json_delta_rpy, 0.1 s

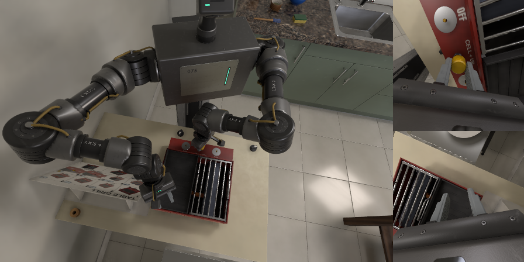R 519 -239 258, 42 11 -90, 25 -97 0, 38. L 286 -39 147, 0 0 -100, 61 -80 0, 29. Base. Camera 613 -175 1027, -42 13 -90, 21 98 5

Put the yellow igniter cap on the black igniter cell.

{"left": {"position": {"x": 0.0, "y": 0.7, "z": -1.6}, "grip": 0.00}}
